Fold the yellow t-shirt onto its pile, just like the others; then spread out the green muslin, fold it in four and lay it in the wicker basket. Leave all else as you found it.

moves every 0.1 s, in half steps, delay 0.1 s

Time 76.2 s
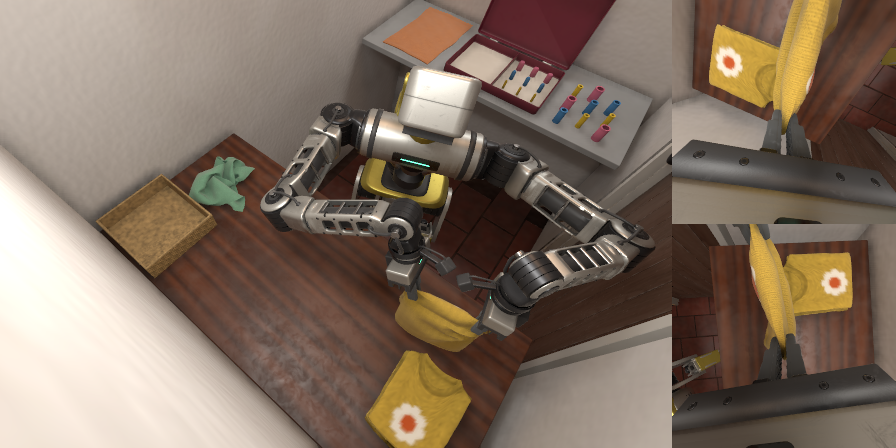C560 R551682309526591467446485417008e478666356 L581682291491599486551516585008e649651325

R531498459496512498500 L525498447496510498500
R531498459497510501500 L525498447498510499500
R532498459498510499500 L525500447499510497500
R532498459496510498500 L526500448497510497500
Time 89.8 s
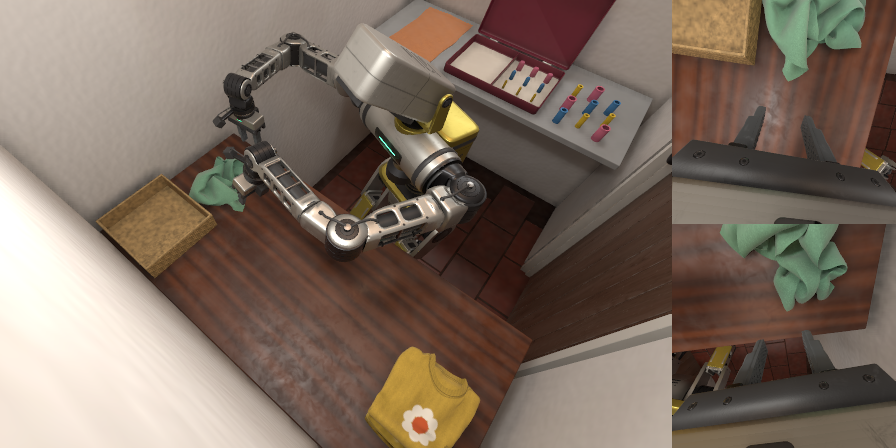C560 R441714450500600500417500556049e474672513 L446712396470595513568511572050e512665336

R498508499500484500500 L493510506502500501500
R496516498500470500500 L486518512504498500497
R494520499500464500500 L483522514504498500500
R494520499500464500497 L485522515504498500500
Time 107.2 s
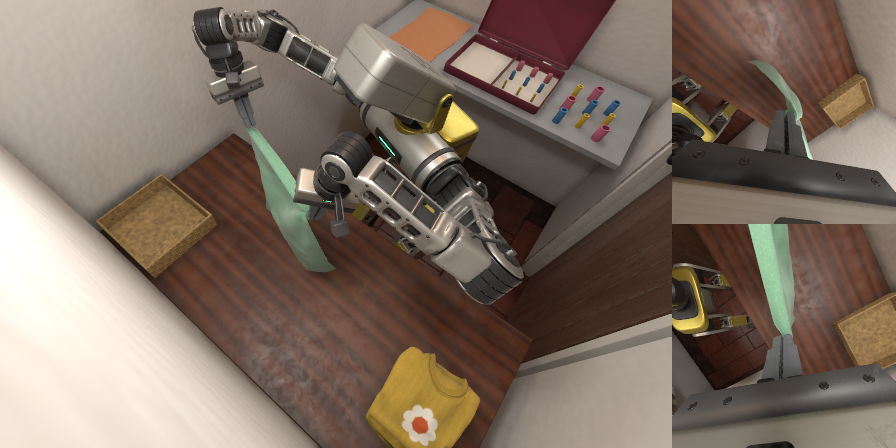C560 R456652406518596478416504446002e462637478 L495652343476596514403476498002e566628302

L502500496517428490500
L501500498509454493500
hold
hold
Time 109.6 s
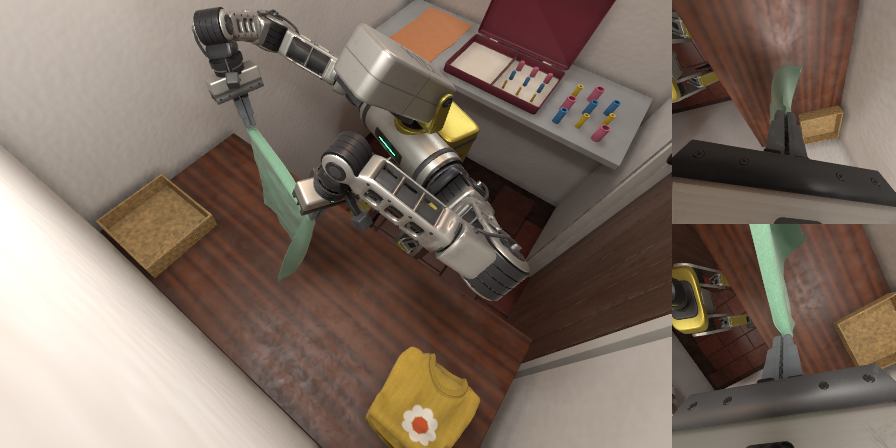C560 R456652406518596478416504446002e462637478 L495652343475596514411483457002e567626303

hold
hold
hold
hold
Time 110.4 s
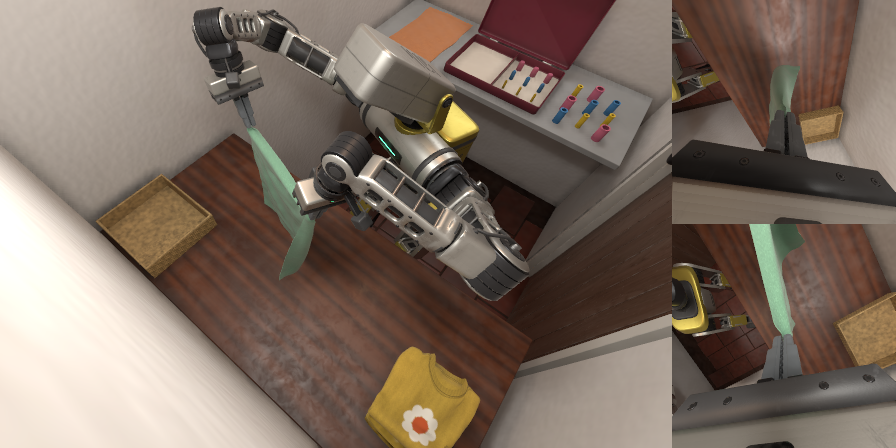C560 R456652406518596478416504446002e462637478 L495652343475596514411483457002e567626303

hold
hold
hold
hold
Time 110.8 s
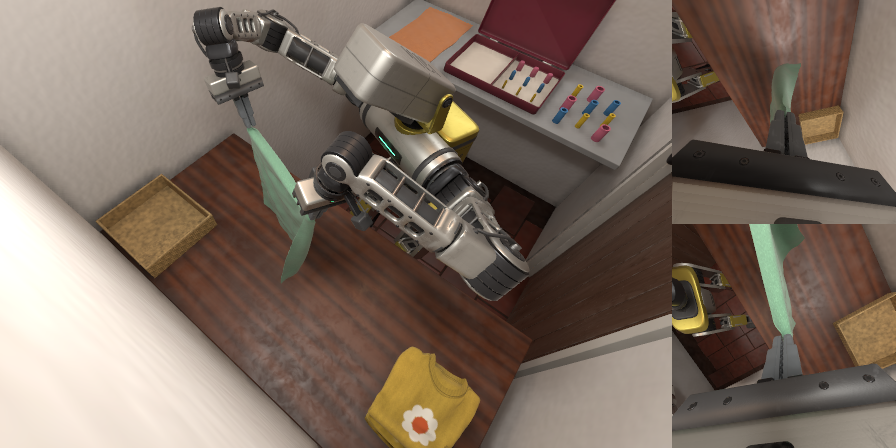C560 R456652406518596478416504446002e462637478 L495652343475596514411483457002e567626303

hold
hold
hold
hold
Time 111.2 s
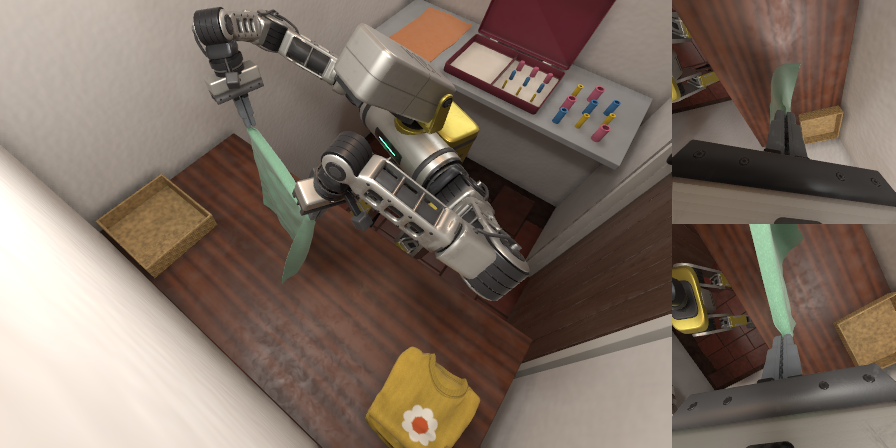C560 R456652406518596478416504446002e462637478 L495652343475596514411483457002e567626303

hold
hold
hold
hold
hold
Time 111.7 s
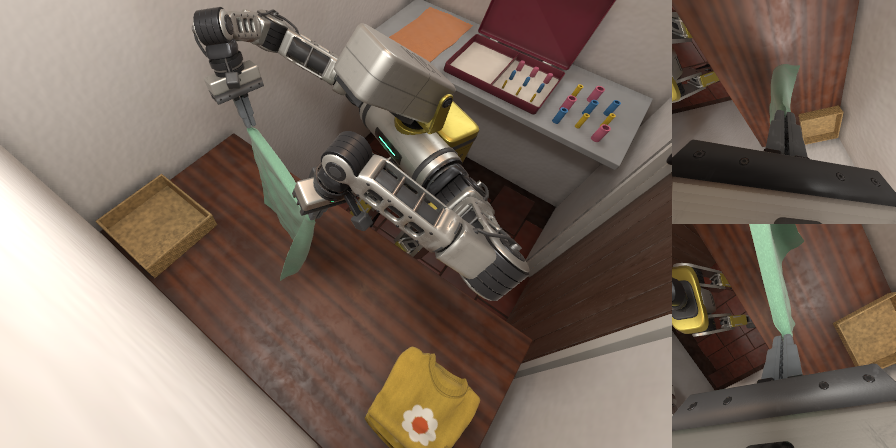C560 R456652406518596478416504446002e462637478 L495652343475596514411483457002e567626303

hold
hold
hold
hold
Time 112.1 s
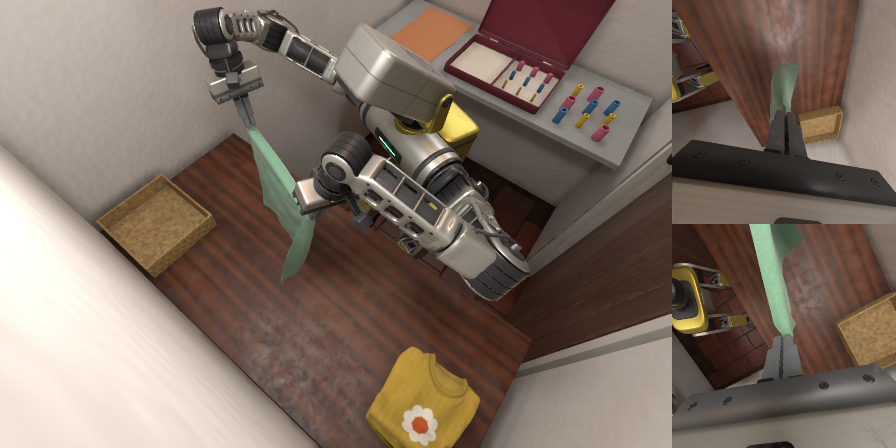C560 R456652406518596478416504446002e462637478 L495652343475596514411483457002e567626303

R496500498499500502500 L500500496
R486502483498498506500 L496502485496508500500
R474504465495496511500 L490506472490516502500
R467508455493494512500 L487508464488520502500
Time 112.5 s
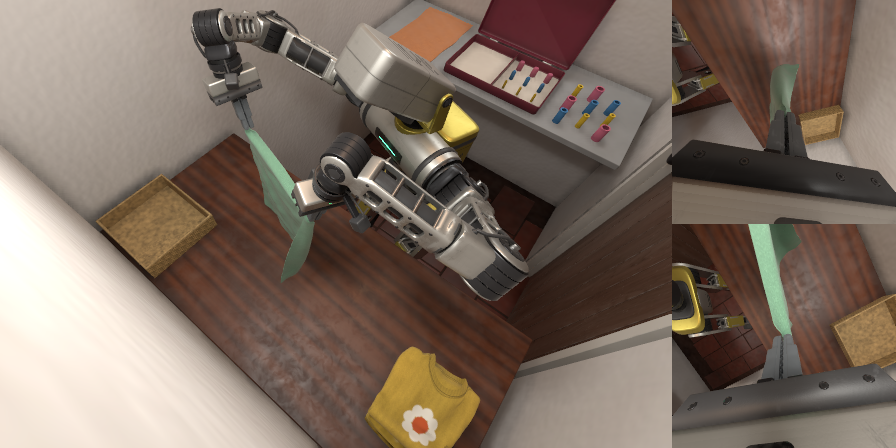C560 R455652405517596477416502445002e462637477 L495652342475596513411483459002e567626303

R465508455492494514500 L486506466488520503500
R465506455492494514500 L485506468488520503500
R467504455492494514500 L485506468488520503500
R467506455492496514500e499496476 L484506465488520503500
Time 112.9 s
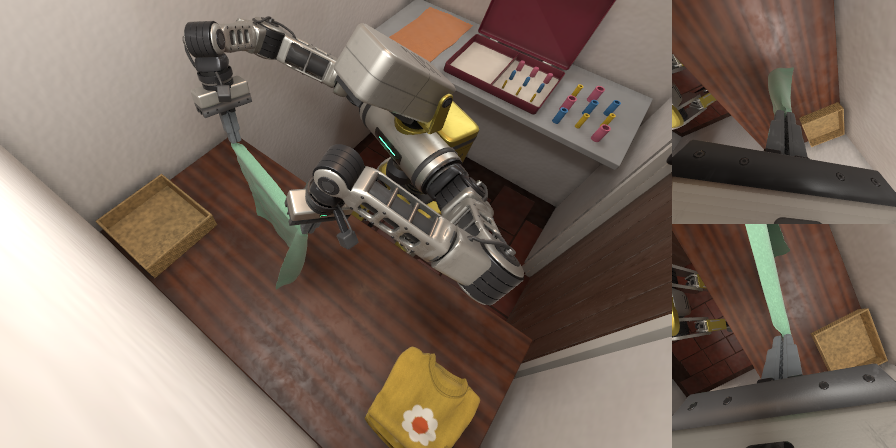C560 R447654393509595472420490441002e460637470 L491654334475596509406477475002e566628302

R467508455490496513500 L484506465488520503500
R466506453490494513500 L485506468488522503500
R466506453492494514500 L485506468488522503500
R468506454492494514500 L485506468488520503500
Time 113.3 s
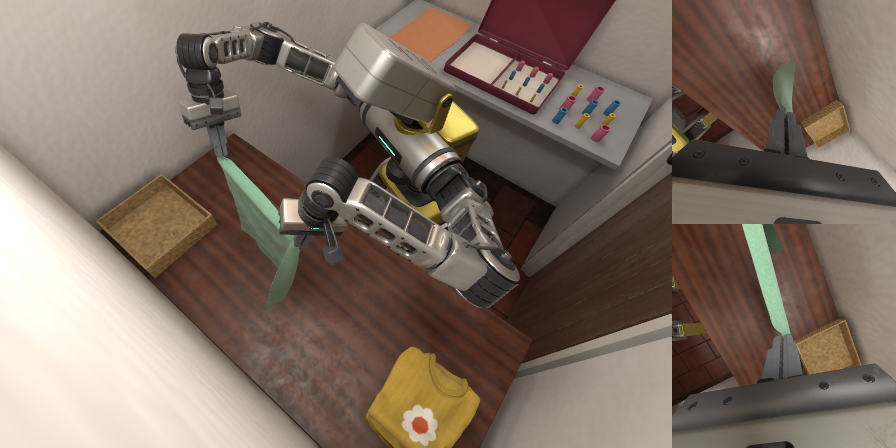C560 R440655384502594466423479439002e460637464 L488655327473596505404473491002e565630301

R468506454491494516500 L485506468490520504500
R466506453491494516500 L485506468490520504500e501502498
R466504453490494513500 L485506468490520502500
R468504454490494513500 L485504468488520503500
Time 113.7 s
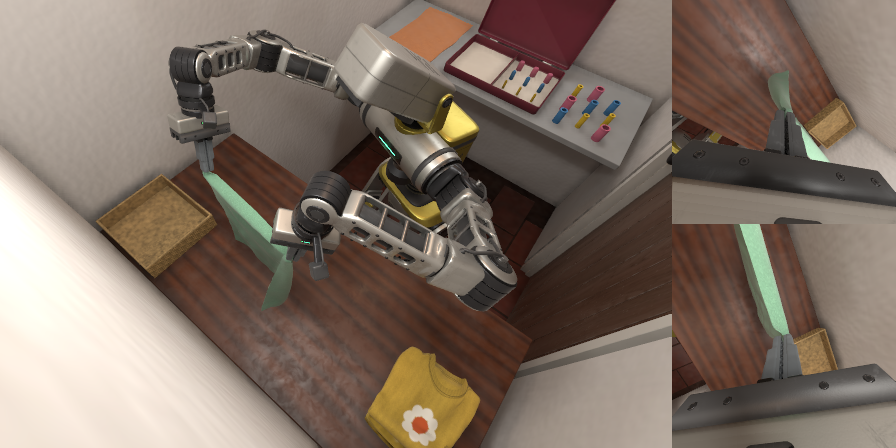C560 R434656374494592460429468437002e460638457 L485656320471596502405471507002e564631300

R465506455492494514500 L485504470488520503500
R465506455492494514500e506498470 L485504470490518504500
R468504454490496513500e504502469 L485506470490518504500
R468502454489496515500e503504467 L485506468488520503500
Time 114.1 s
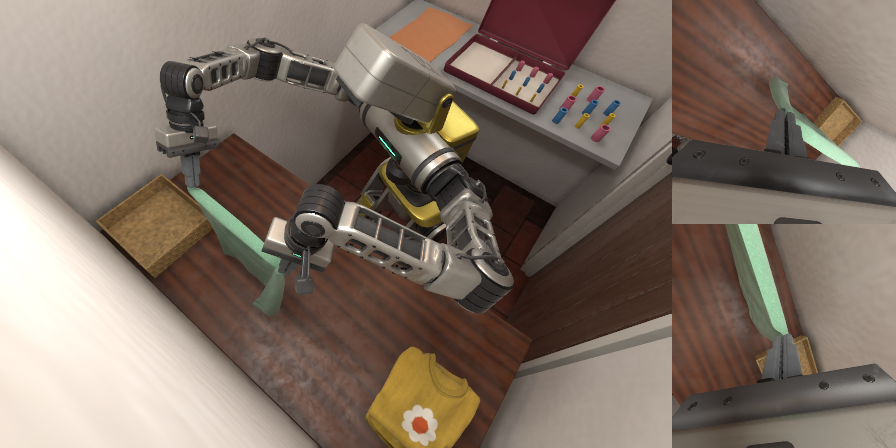C560 R427658364489588454435458436002e460639450 L481657314468595499408469523002e564632300

R469504456492494514500 L487504470490518502500
R479504474 L493504482493510501500
R491502492498500504500 L499502493497504501500
hold
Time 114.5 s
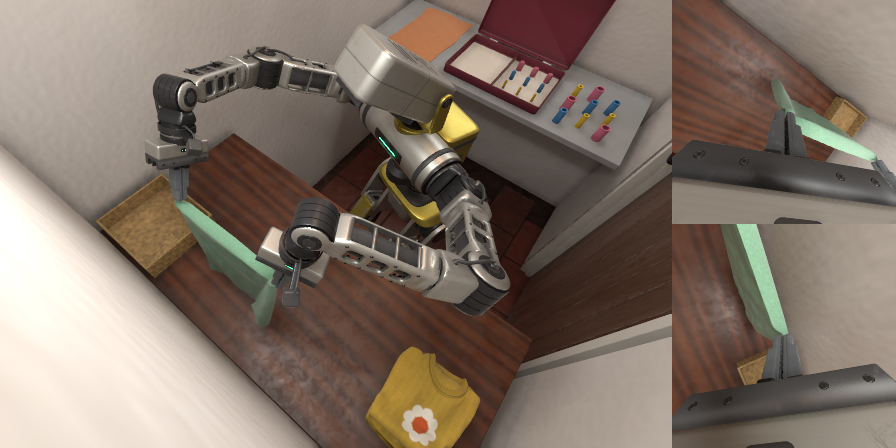C560 R422658356484585450440451436002e461640443 L479658309467594497411470534002e563634299

L502498501
hold
hold
hold
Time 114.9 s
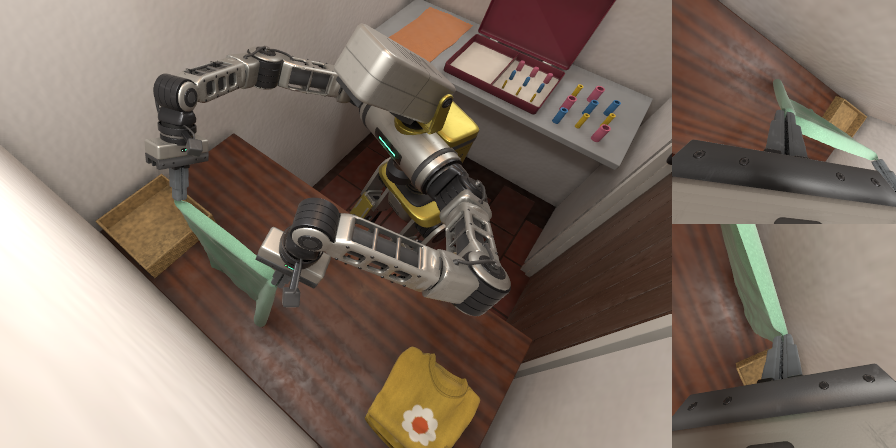C560 R422658356484585449440451437002e461640443 L479658309466594497411469535002e563634299

hold
hold
hold
hold
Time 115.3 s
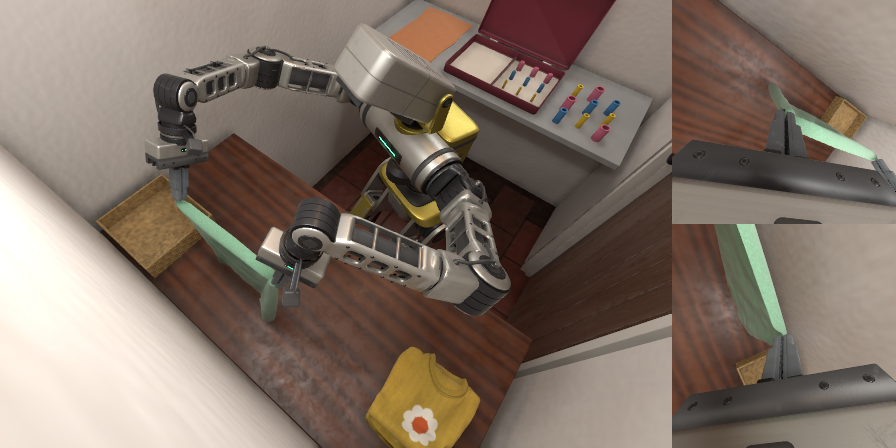C560 R422658356484585449440451437002e461640443 L479658309466594497411469535002e563634299

hold
hold
hold
hold
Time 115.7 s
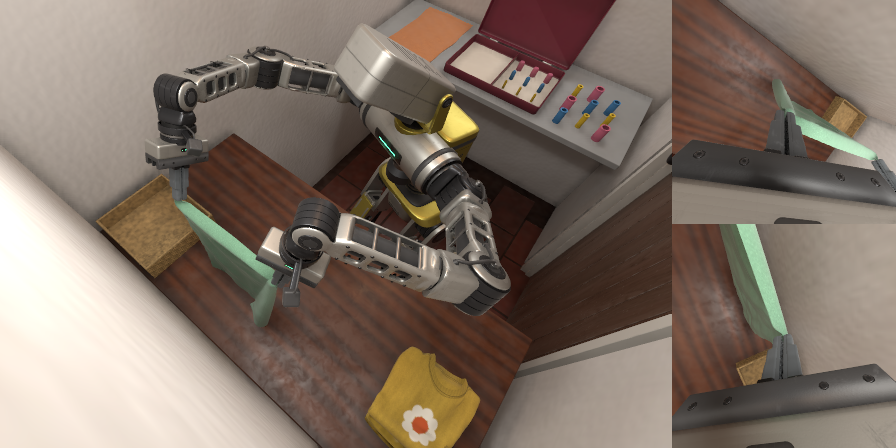C560 R422658356484585449440451437002e461640443 L479658309466594497411469535002e563634299

hold
hold
hold
hold
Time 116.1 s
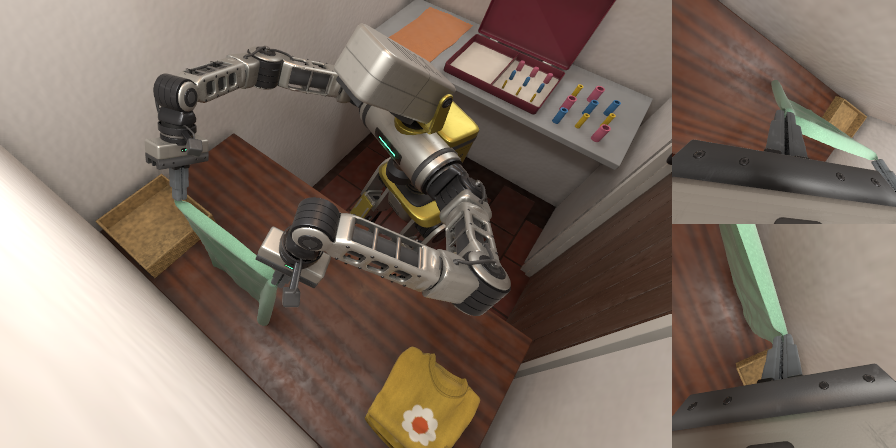C560 R422658356484585449440451437002e461640443 L479658309466594497411469535002e563634299

hold
hold
hold
hold
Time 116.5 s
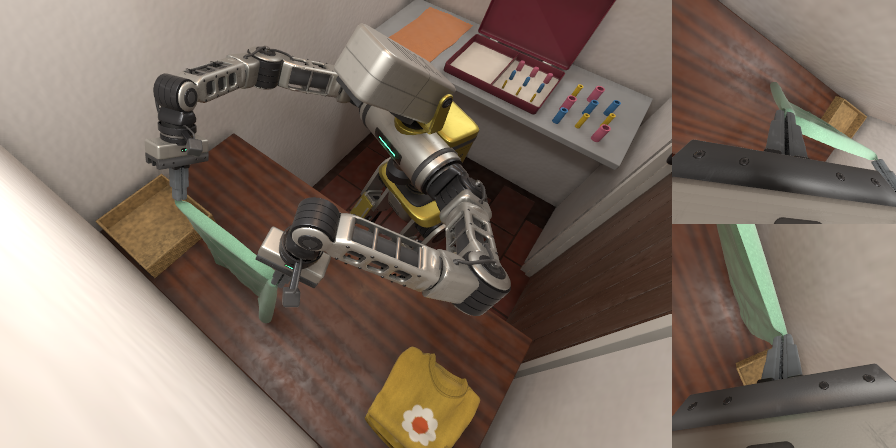C560 R422658356484585449440451437002e461640443 L479658309466594497411469535002e563634299

hold
hold
hold
hold
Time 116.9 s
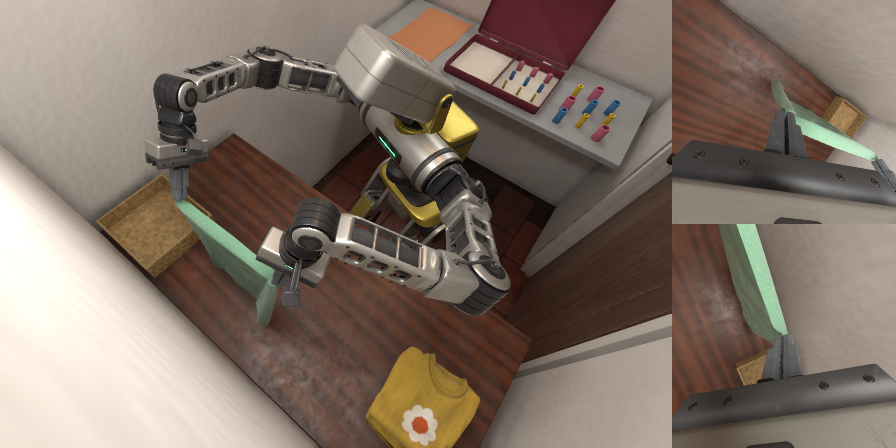C560 R422658356484585449440451437002e461640443 L479658309466594497411469535002e563634299

hold
hold
hold
hold
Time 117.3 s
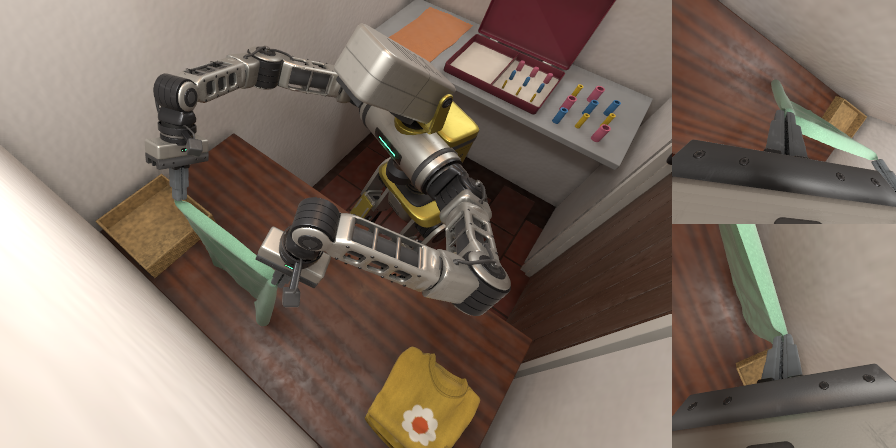C560 R422658356484585449440451437002e461640443 L479658309466594497411469535002e563634299

hold
hold
hold
hold
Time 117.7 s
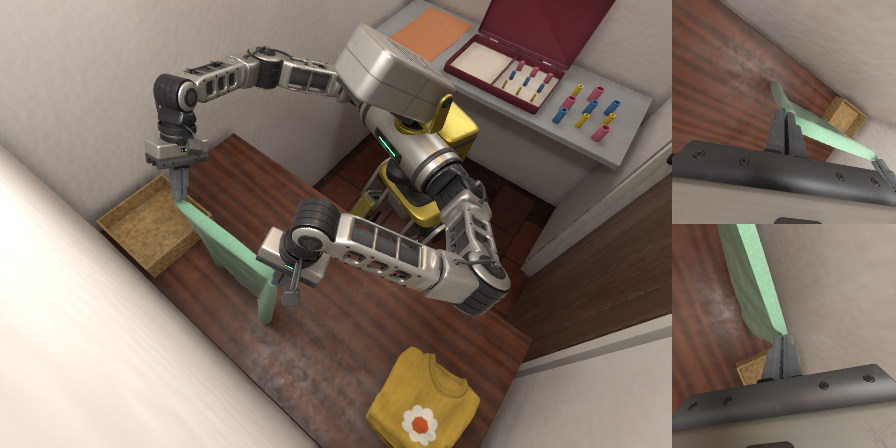C560 R422658356484585449440451437002e461640443 L479658309466594497411469535002e563634299

hold
hold
hold
L502500501511470500500
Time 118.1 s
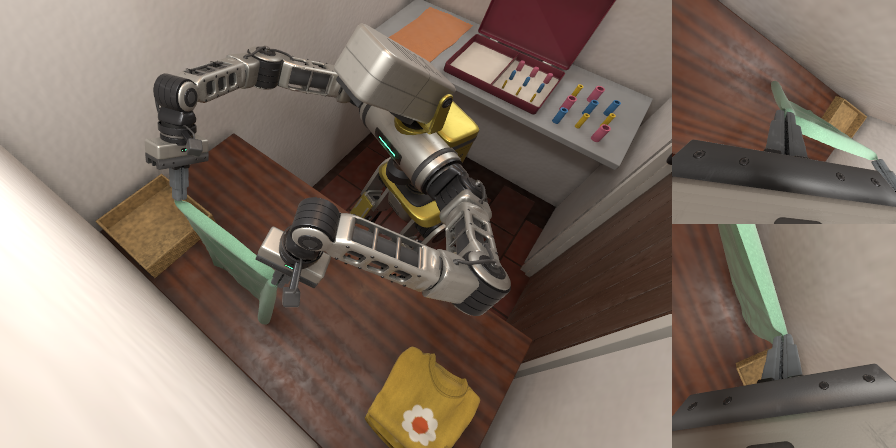C560 R422658356484585449440451437002e461640443 L479658309466594497411469535002e563634299

L502500501522438500500
L502498501525426502500
L500498500527424503500
L502500501528424501500
